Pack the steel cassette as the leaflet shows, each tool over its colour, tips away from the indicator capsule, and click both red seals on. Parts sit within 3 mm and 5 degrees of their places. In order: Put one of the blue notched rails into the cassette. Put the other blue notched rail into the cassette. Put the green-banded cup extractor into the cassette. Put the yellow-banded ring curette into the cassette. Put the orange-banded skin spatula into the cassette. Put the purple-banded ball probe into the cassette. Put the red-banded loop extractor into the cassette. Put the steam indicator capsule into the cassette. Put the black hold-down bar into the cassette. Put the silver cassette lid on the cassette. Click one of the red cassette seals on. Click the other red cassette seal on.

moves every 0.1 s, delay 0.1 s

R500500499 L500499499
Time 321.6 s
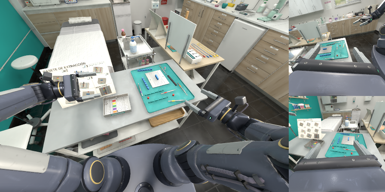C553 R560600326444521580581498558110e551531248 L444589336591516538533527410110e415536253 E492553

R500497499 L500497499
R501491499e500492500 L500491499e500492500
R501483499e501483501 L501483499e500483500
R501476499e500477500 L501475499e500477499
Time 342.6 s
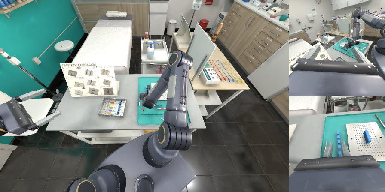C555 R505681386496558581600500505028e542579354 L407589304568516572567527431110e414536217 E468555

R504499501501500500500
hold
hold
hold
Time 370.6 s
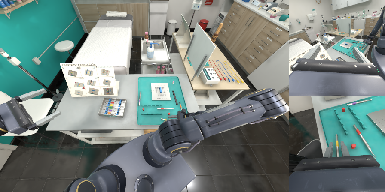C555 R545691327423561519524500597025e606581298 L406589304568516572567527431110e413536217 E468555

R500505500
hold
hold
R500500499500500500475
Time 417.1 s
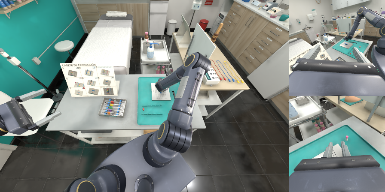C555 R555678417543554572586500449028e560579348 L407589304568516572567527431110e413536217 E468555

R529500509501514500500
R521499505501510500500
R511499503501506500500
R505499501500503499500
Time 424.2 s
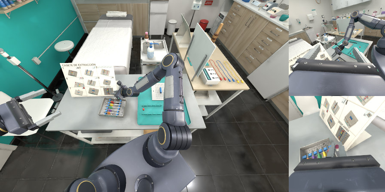C555 R432671375421553532538500592011e535584356 L407589304568516572567527431110e414535217 E468555

R455502478500481500500
R459507479500482500500
R472514486500487501500
R484520492500493501500
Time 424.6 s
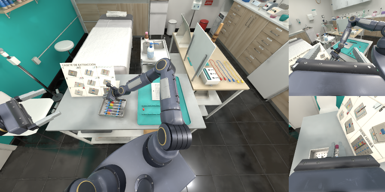C555 R414674366416553511512500599011e528594359 L407589304568516572567527431110e414535217 E468555

R494520497500497500500
R499516498500499500500
R501510500
R501505499
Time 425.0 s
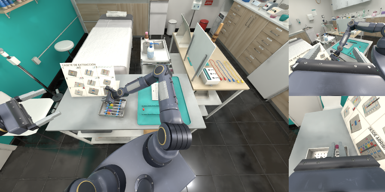C555 R412681365415553507508500600011e526605361 L407589304568516572567527431110e414535217 E468555

hold
R501500499
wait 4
R501499499
R502499499
hold
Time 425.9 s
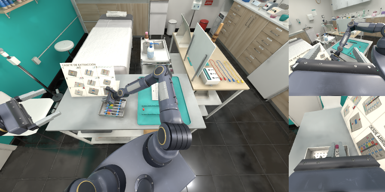C555 R412682365415553507508500600011e526607361 L407589304568516572567527431110e414536217 E468555

hold
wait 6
R500501499
R499504499
R499508499
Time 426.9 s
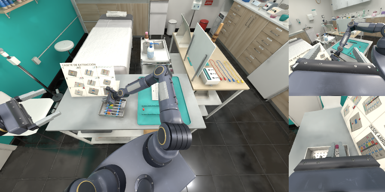C555 R412683365415553507508500600011e526607361 L407589304568516572567527431110e414535217 E468555

R500511500500500499500
R501512500
R501512499
R501508499
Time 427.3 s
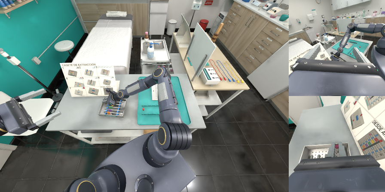C555 R411687365416554507508500600011e525610361 L407589304568516572567527431110e414535217 E468555

R501504500
hold
hold
hold
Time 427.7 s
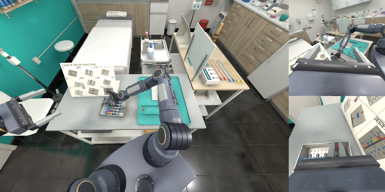C555 R411689365416554507508500600011e525613361 L407589304568516572567527431110e414535217 E468555

R500499500500500500510
R500499500500500500508
hold
R501499499
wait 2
R501494499
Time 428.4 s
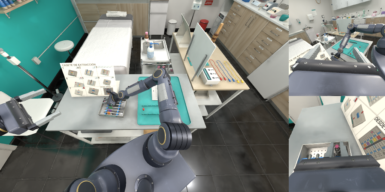C555 R412689365416554507508500600019e525613361 L407589304568516572567527431110e414536217 E468555

R500483499
R504471500500501500500
R510463500500502500500
R523466501500506500500
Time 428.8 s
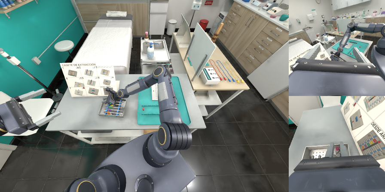C555 R412683365416554507509500600019e525606361 L407589304568516572567527431110e414535217 E468555

R539476503500510500500e520457492
R552490504500513499511e527467492
R557498505500514499500e530477492
R560503505500515499500e532483492
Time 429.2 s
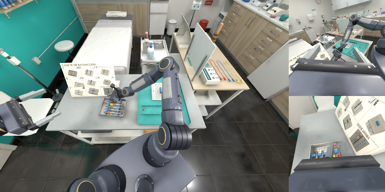C555 R426673366418554517521500598019e533590358 L407589304568516572567527431110e414536217 E468555

R558503505500515499500
R560504504500516499500
R560504504499516499500
R559504504499515499500
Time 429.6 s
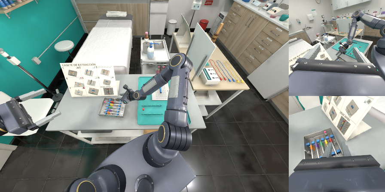C555 R450675369424555535542500591030e547584355 L407589304568516572567527431110e414536217 E468555

R559503505500515499500
R561504504500515499500e533494485
R559503504499515499500
R559503504499515499500
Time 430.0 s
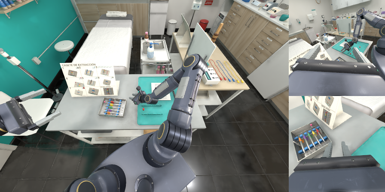C555 R475676371434557550560500580030e561582349 L407589304568516572567527431110e414536217 E468555

R559503504500515499500
R561504504500515499500
R560504503499515500500
R561503503499516500500e525493476
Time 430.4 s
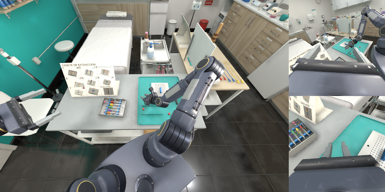C555 R499678373447558562576500565030e575580341 L407589304568516572567527431110e413536217 E468555

R561503503499516499500
R560503503499515499500
R561504503499515499500
R560503502500515500500
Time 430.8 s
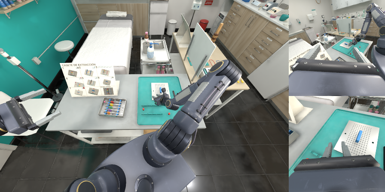C555 R524679375462559571588500547030e585576330 L406589304568516572567527431110e413536217 E468555

R561503502499516500500
R562503502499516499500
R561503503499515499500e508493482
R554503502499513500500
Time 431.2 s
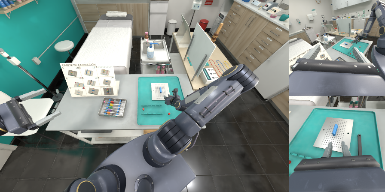C555 R549681376479560577596500527030e592574320 L406589304568516572567527431110e413536217 E468555

R545502501499512500500
R531501500500508499500e508501487
R519500499500505499500e508503489
R509500499e506503492
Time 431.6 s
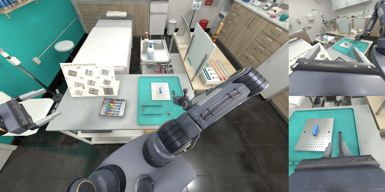C555 R567682377491561578599500511030e595573315 L406589304568516572567527431110e413536217 E468555

R502499499500501500500
hold
hold
hold
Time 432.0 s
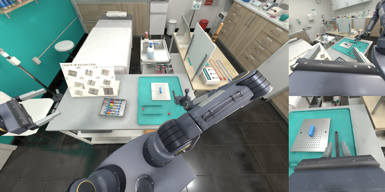C555 R570682377493561579600500509030e596573313 L406589304568516572567527431110e413536217 E468555

hold
hold
R499500500
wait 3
R500502503
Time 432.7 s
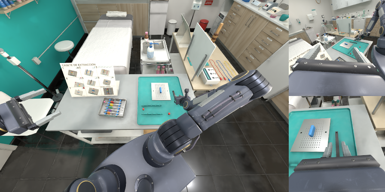C555 R569682377493561579600500509030e596574313 L406588304568516572567527431110e413536217 E468555

R499506508
R498511511
R498513512
R499515510
